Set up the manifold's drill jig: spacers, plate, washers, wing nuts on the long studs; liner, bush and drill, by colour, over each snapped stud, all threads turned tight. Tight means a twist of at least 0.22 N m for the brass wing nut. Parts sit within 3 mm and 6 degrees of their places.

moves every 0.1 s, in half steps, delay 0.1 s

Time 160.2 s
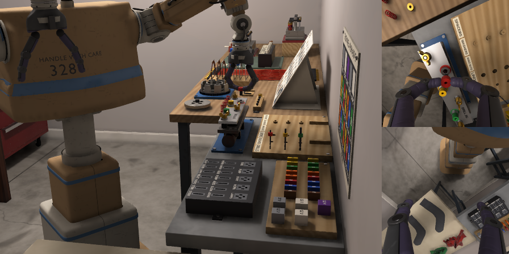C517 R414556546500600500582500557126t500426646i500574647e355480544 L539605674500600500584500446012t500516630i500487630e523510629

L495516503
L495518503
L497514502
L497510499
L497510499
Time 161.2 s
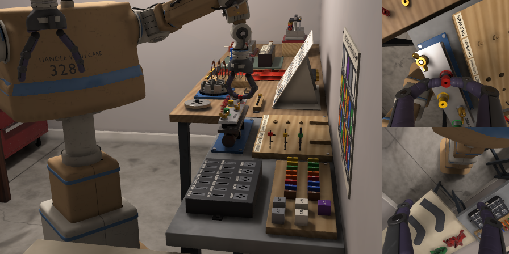C517 R414556546500600500582500557126t500426646i500574647e355480544 L539613675500600500584500446012t500516630i500487630e527515630

hold
hold
Lt500495497i500509495
L498494501t500498499i500503498
L498490501t500501500i500499500
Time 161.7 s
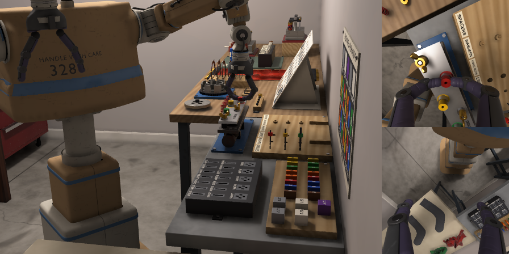C517 R413556546500600500582500557126t500426646i500574647e355480544 L539614675500600500584500446012t500516630i500487630e527516630

L498486497t500503500i500497500
L500472486499502498500t500505500i500496500
L504458468500504500500t500507500i500492500
L515462437500506500500t500503500i500494500
L521476408500508500500
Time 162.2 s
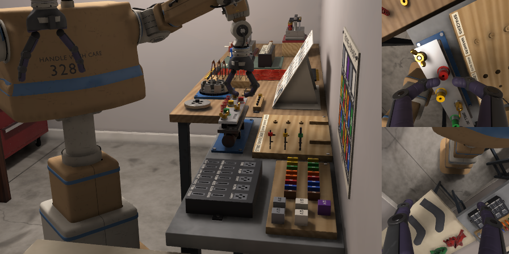C517 R413556546500600500582500557126t500426646i500574647e355480544 L539609672500600500583500445023t500522630i500482631e524513627

L526492390500508500500
L528504386500508500500
L528512381500510500500e456510447
L525514385499510498500
L527518384499508498500
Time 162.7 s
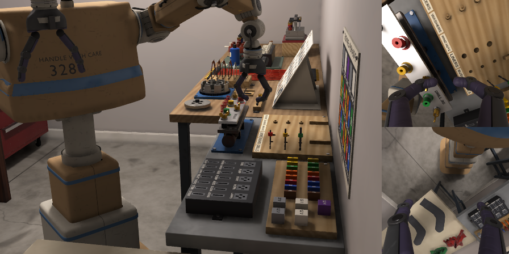C517 R414556546500600500582500557126t500426646i500574647e355480544 L546608644499600501579501439028t500522630i500478631e511513611

L527522384497508499500
L526528393497508499500
L522534405499508498500
L515538434499506498500
L510536462
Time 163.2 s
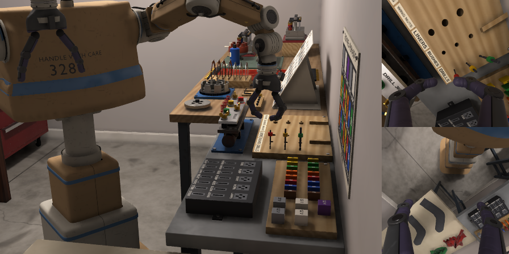C517 R413556546500600500582500557126t500426646i500574647e355480544 L553615615499600501574501433028t500522630i500478631e506520603

L504522485
L501506497
hold
hold
hold
hold
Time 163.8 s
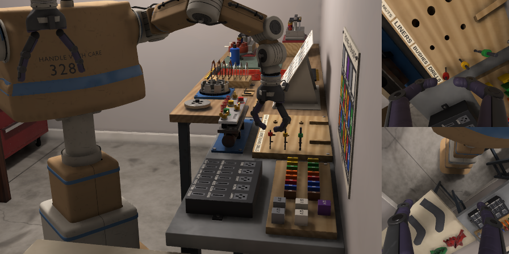C517 R413556546500600500582500557126t500426646i500574647e355480544 L555621609500600500573500432028t500522630i500478631e507524602

L499496503
hold
hold
hold
L496516501t500494500i500505500
L496534501
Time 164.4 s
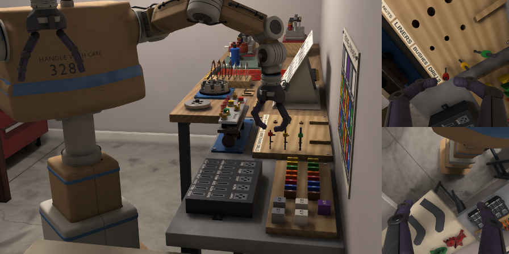C517 R413556546500600500582500557126t500426646i500574647e355480544 L555621609500600500573500432027t500522630i500478631e507524603

L498526501t500495500i500505500
L498508501t500497500i500505500
Li500505500
Lt500498500i500505500
Lt500497500i500505500
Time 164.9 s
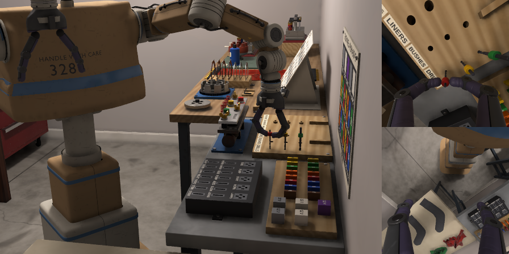C517 R413556546500600500582500557126t500426646i500574647e355480544 L555626609500600500573500432013t500515630i500486631e508527602

Lt500500499i500502499
L498498501t500498498i500506496
L498496501t500495496i500510493
L498492501t500493496i500511494
L498482501t500492497i500511495
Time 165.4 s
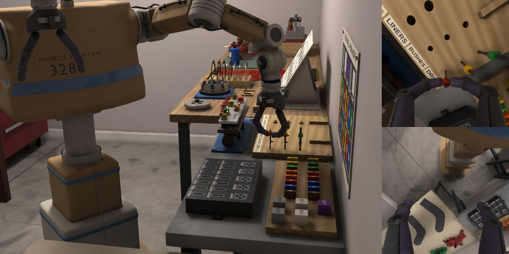C517 R413556546500600500582500557126t500426646i500574647e355480544 L555626609500600500573500432009t500514629i500489629e508527602

L497468502
L495456503t500493497
L495444513i500511494
L490438531
L483436560e494454516
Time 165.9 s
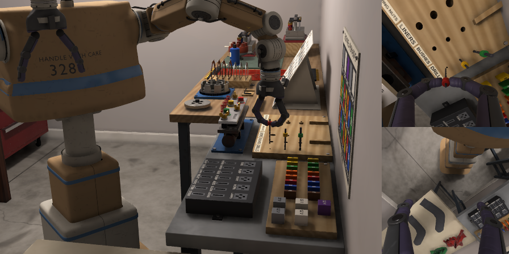C517 R413556546500600500582500557126t500426646i500574647e355480544 L555616611500600500573500432009t500514630i500489630e506522603

L474440586e498454521
L471450603
L470460608
L469466614
L469468614
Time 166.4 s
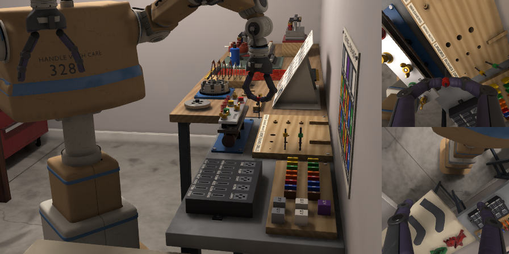C517 R413556546500600500582500557126t500426646i500574647e355480544 L548603635501600500573499432009t500514630i500489630e506511608

L469470616
L469470614
L468472609e533476562
L472474600
L476480582
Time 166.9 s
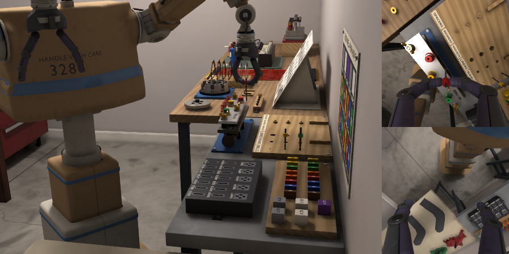C517 R413556546500600500582500557126t500426646i500574647e355480544 L541596664500600499573499432009t500514630i500489630e514505620

L482484559
L490490531
L495494511500500500500
hold
hold
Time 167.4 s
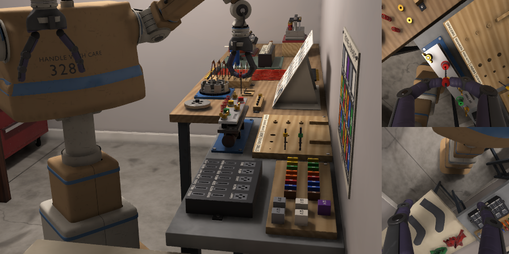C517 R413556546500600500582500557126t500426646i500574647e355480544 L539594674500600500573500432009t500514630i500489630e518502629

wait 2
L497504502
L497510502
L497512502
L496508501
L496506501
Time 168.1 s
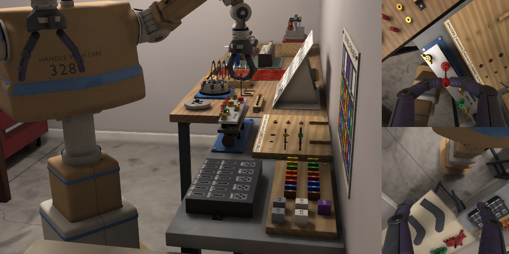C517 R414556546500600500582500557126t500426646i500574647e355480544 L539596675500600500573500432009t500514630i500489630e519504629

L497506499
hold
hold
hold
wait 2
L496496501
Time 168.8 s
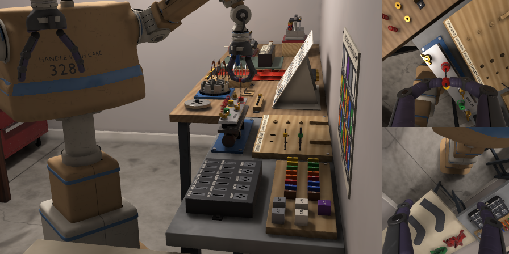C517 R413556546500600500582500557126t500426646i500574647e355480544 L539598675500600500573500432009t500514630i500489630e520505629

hold
hold
hold
L497516499
L497534499
L497542502
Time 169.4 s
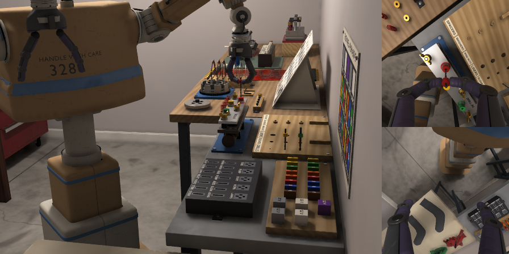C517 R413556546500600500582500557126t500426646i500574647e355480544 L539600674500600500573500432009t500514630i500489630e521506629

L497538502
L496528501
L497516499
L497506499
hold
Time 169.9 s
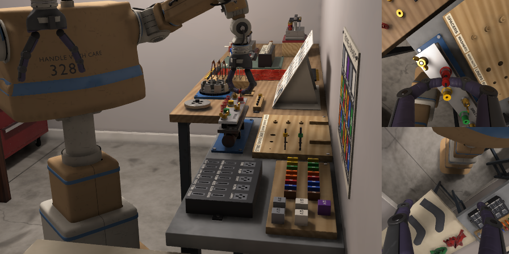C517 R413556546500600500582500557126t500426646i500574647e355480544 L539608675500600500573500432009t500514630i500489630e525512630

hold
L498496501t500495497i500508496
L498494501t500498499i500503499
L496492501t500501500i500499500
L497486499t500503500i500497500
L499466496t500505500i500496499
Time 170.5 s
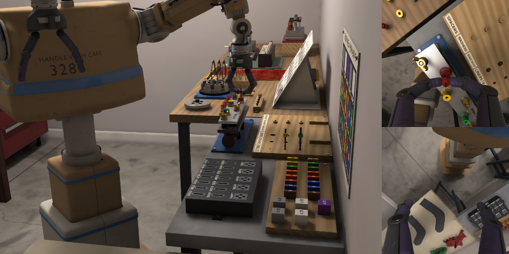C517 R414556546500600500582500557126t500426646i500574647e355480544 L539608675500600500573500432010t500515630i500488631e525512630

L504448485t500508500i500491500
L515442455t500505500i500493500
L527452426t500502500i500496500
L535476403i500499500
L541500394e463506450
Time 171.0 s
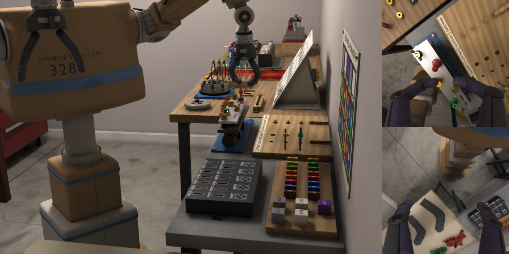C517 R413556546500600500582500557126t500426646i500574647e355480544 L542597666500600500573500432026t500522630i500479630e517505623

L541520394e476516458
L541530394e485524464
L541534394e492528471
L542536396
L541536397499500498500
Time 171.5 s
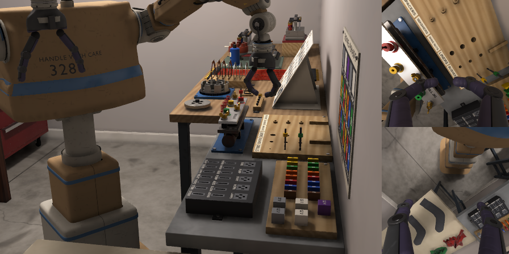C517 R414556546500600500582500557126t500426646i500574647e355480544 L553603637499600501573501432026t500522630i500479630e510510612

L539540398
L536546405
L534550416
L525548444
L513542467
